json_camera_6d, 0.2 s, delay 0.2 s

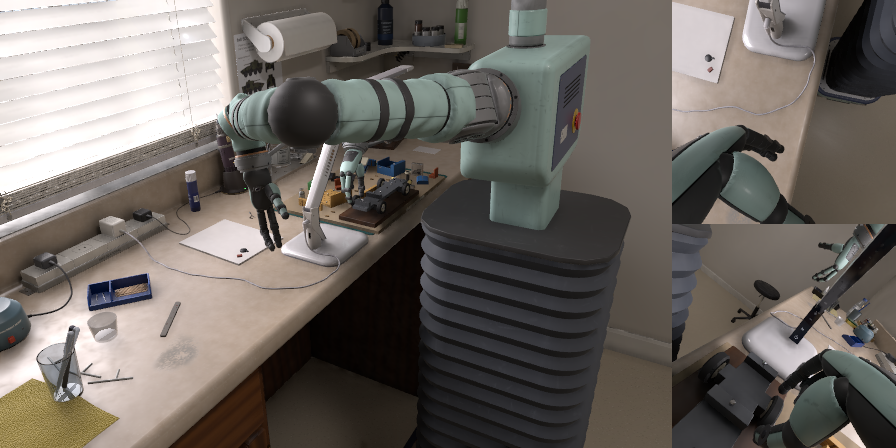R 49 -69 1435, 16 94 30, -55 34 -76, 25, tips 13 13 105, 13 65 106, 6 37 61. L -99 10 1012, 41 81 -41, 24 -53 -81, 81, tips 13 10 103, 18 -89 104, 3 -90 105. Base. Camera 612, -4 -90 -43
{"right": {"position": [0.049, -0.069, 1.435], "rotation": [0.819, 0.037, -0.572, -0.549, 0.336, -0.765], "gripper": 0.025, "thumb": [0.013, 0.013, 0.105], "index": [0.013, 0.065, 0.106], "middle": [0.006, 0.037, 0.061]}, "left": {"position": [-0.099, 0.010, 1.012], "rotation": [0.879, -0.236, 0.414, 0.239, -0.533, -0.812], "gripper": 0.081, "thumb": [0.013, 0.010, 0.103], "index": [0.018, -0.089, 0.104], "middle": [0.003, -0.090, 0.105]}, "base": [0.000, 0.000, 0.000]}

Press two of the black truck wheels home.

{"right": {"position": [0.048, -0.092, 1.425], "rotation": [0.819, 0.037, -0.572, -0.550, 0.336, -0.765], "gripper": 0.026, "thumb": [0.012, 0.013, 0.105], "index": [0.013, 0.066, 0.106], "middle": [0.006, 0.037, 0.062]}, "left": {"position": [-0.099, 0.010, 1.012], "rotation": [0.879, -0.236, 0.414, 0.239, -0.533, -0.811], "gripper": 0.081, "thumb": [0.013, 0.010, 0.103], "index": [0.018, -0.089, 0.104], "middle": [0.003, -0.090, 0.105]}, "base": [0.000, 0.000, 0.000]}
